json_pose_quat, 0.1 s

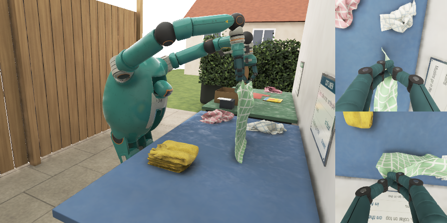R 594 -130 1188, 19 1 -98, -18 98 -2, 0, tips 0 -3 144, 12 0 145, -12 3 147. L 598 175 1143, 20 2 -98, 98 -1 20, 0, tips 0 0 144, 12 -2 146, -12 -4 147. Base. Camera 761 -1164 1290, -43 87 -26, 89 45 4
{"right": {"position": [0.594, -0.130, 1.188], "rotation": [0.098, -0.089, 0.991, -0.004], "gripper": 0.000, "thumb": [0.000, -0.003, 0.144], "index": [0.012, 0.000, 0.145], "middle": [-0.012, 0.003, 0.147]}, "left": {"position": [0.598, 0.175, 1.143], "rotation": [0.067, 0.706, 0.701, 0.078], "gripper": 0.000, "thumb": [0.000, 0.000, 0.144], "index": [0.012, -0.002, 0.146], "middle": [-0.012, -0.004, 0.147]}, "base": [0.000, 0.000, 0.000]}

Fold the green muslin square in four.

{"right": {"position": [0.581, -0.130, 1.174], "rotation": [0.085, -0.089, 0.992, -0.003], "thumb": [0.000, 0.016, 0.132], "index": [0.012, -0.014, 0.136], "middle": [-0.012, -0.015, 0.137]}, "left": {"position": [0.584, 0.175, 1.128], "rotation": [0.054, 0.707, 0.702, 0.066], "thumb": [0.000, -0.023, 0.130], "index": [0.012, 0.015, 0.136], "middle": [-0.012, 0.015, 0.136]}}
